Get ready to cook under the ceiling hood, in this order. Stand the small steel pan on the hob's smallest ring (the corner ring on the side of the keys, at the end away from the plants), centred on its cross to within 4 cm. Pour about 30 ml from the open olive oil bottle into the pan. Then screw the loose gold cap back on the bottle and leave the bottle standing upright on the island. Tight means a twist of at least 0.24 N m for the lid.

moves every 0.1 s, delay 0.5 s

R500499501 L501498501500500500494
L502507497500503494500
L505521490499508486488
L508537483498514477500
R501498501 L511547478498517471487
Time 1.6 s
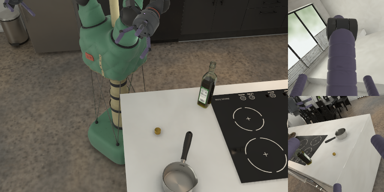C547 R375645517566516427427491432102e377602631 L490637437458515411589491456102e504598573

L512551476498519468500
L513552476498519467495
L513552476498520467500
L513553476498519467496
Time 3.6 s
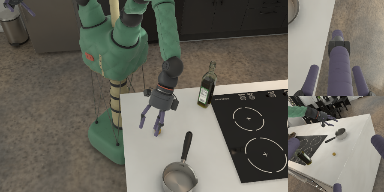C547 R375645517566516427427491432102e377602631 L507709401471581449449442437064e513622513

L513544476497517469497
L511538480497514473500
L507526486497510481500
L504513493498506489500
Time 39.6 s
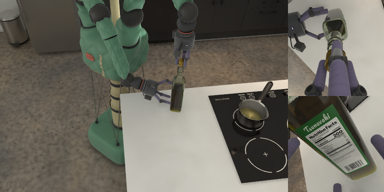C547 R538756491595524478477500403102e446672549 L542695487500600500600500508031e505596557

R501498501500500500460
R500498502500500500460
R500498502500500500460
R500498502
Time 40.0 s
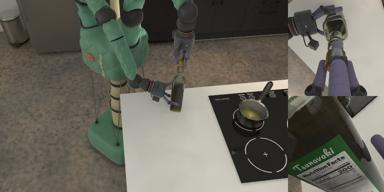C547 R547756489595524478477500403102e453676550 L542695487500600500600500508031e505596557

R500498501499500500460
R500498502500500500490
R500498502500500500490
R500498502500500500490
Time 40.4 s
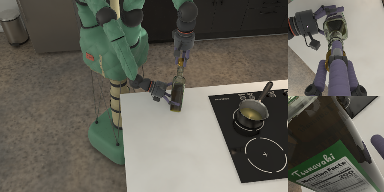C547 R547756489594524478477500403099e454676550 L542695487500600500600500508031e505596557

hold
hold
hold
hold
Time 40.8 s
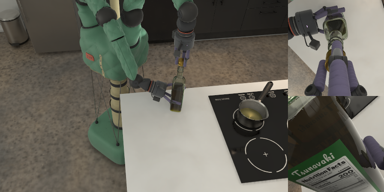C547 R547756489594524477477500403085e454676550 L542695487500600500600500508031e505596557

L500504503
L500509503
L499512504
L499511503
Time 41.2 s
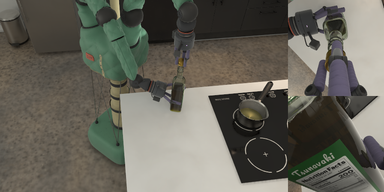C547 R547756489594524477477500403085e454676550 L542695487500600500600500508031e505596557

L500509502
L500507502
L500506502
L500505502
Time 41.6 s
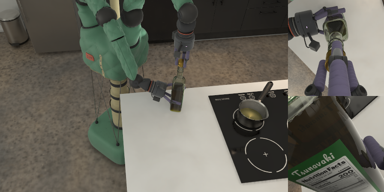C547 R547756489594524477477500403085e454676550 L542697487500600500600500508031e506596556

hold
L500501502
hold
hold
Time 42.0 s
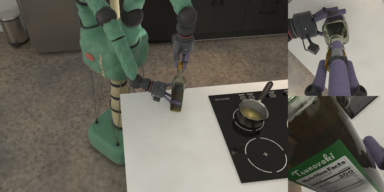C547 R547756489594524477477500403085e454676550 L542701487500600500600500508031e506596555

hold
L499501502
L499505502
L499507502
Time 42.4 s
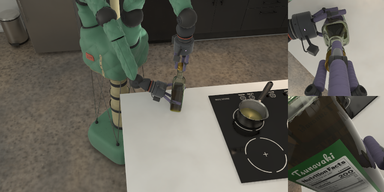C547 R547756489594524477477500403085e454676550 L542702487500600500600500508031e507597554

L500508502500503500500
L500505502500523500500
L500504503500545500500
L500504502501564500500
